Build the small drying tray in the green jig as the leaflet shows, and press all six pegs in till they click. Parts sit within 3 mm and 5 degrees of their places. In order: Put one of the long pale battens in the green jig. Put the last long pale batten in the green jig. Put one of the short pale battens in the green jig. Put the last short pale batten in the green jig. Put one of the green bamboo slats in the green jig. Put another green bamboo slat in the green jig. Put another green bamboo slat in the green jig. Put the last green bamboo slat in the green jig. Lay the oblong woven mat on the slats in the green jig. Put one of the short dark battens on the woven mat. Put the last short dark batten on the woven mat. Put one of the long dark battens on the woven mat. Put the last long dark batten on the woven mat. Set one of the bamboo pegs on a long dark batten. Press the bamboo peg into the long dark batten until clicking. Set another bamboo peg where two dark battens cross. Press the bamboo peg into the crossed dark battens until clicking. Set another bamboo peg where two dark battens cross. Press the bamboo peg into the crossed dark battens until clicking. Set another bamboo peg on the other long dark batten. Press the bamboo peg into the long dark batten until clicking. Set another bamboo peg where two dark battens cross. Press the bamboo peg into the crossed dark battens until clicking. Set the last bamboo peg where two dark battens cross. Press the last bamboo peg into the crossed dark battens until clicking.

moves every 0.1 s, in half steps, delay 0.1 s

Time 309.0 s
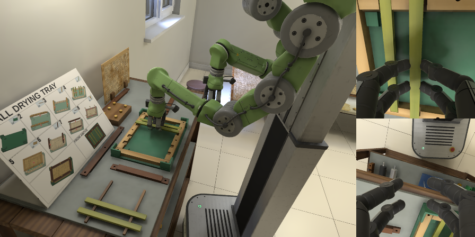C534 R552633484500600500506500400033t518475647i518524647m482524647r482476647e627585489 L492652457502599515475515404010t518512646i518486646m482487646r482512646e554599404

hold
L502500498
L502504496500502500500
L502508496
L502508496
L502506498
L504504498500500498500
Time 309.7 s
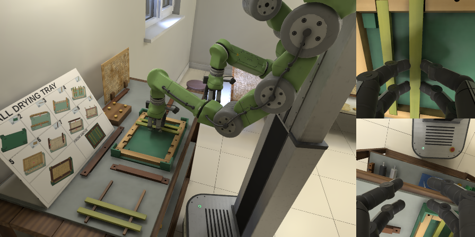C534 R552633484500600500506500400033t518475647i518524647m482524647r482476647e627585489 L492653457502599515474515405010t518512646i518486646m482487646r482512646e555600404

hold
L502500498498500498500
L500502496
L500502496
L500502498498500500500
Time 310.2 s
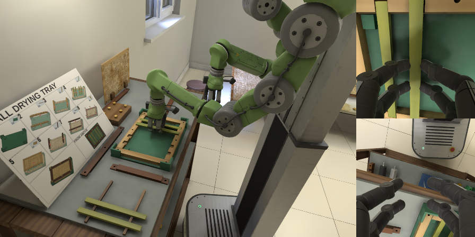C534 R552633484500600500506500400033t518475647i518524647m482524647r482476647e627585489 L493654456504599514474515404010t518512646i518486646m482487646r482512646e554599404

L502504500492500503500
L502506502485500505500
L502504504483500504500
L502502504483500504500t500483491i500526486m500527486r500474486
L502502502488500503500t500487494i500521490m500522490r500479490
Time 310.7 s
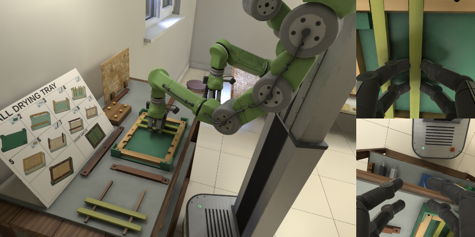C534 R552633484500600500506500400033t518475647i518524647m482524647r482476647e627585489 L493655457501600504474505404010t518512646i518486646m482487646r482512646e553598408

L502502500492500503500t500489495i500517492m500518492r500483492
Lt500491496i500515493m500516493r500485493
L500500498500500500500i500513494m500514494r500486494
Lt500492497i500513495r500486495
Lt500491496r500485494
